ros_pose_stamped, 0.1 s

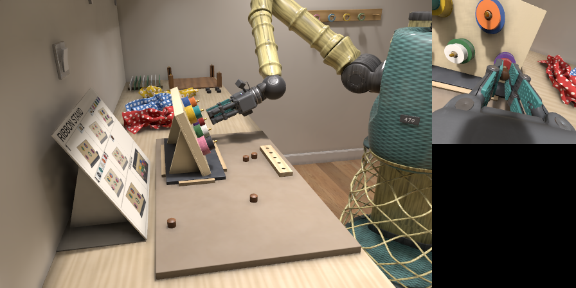R 614 -530 908, 71 -59 -38, -64 -77 0, 15. Base. Camera 1474 235 1262, -70 -61 -37, -65 76 -2
pose: {position: {x: 0.6138, y: -0.5297, z: 0.9079}, orientation: {x: 0.780, y: -0.282, z: 0.525, w: 0.191}}
gripper: {position: 0.0154}
base: {forward: 0.0000, left: 0.0000, turn_left: 0.000}

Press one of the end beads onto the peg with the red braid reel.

pose: {position: {x: 0.6186, y: -0.5335, z: 0.9054}, orientation: {x: 0.780, y: -0.282, z: 0.525, w: 0.191}}
gripper: {position: 0.0004}
base: {forward: 0.0000, left: 0.0001, turn_left: 0.000}
